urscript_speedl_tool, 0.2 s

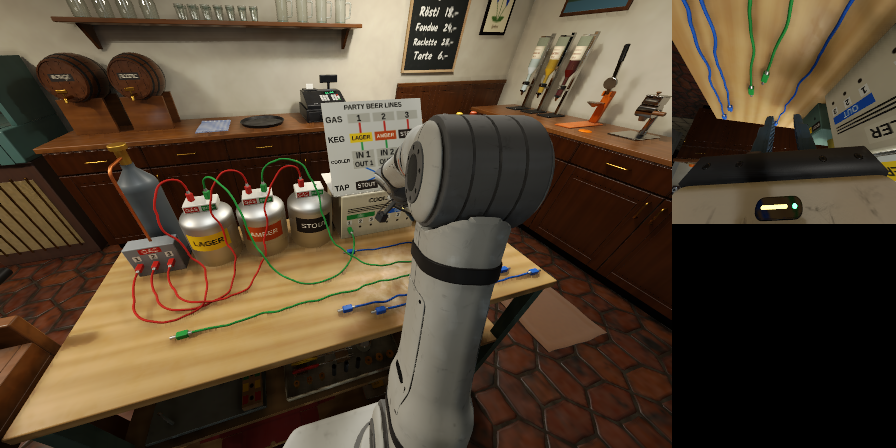R 255 429 602, 52 80 29, -58 8 81, 27. Base. Camera 1396, 0 60 80, 100 0 0

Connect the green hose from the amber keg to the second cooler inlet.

speedl(in_tool([-0.005, -0.082, 0.175, 0.30, 0.20, 1.07]), a=5)
rq_move(193)
set_base([0.000, 0.000, 0.00])
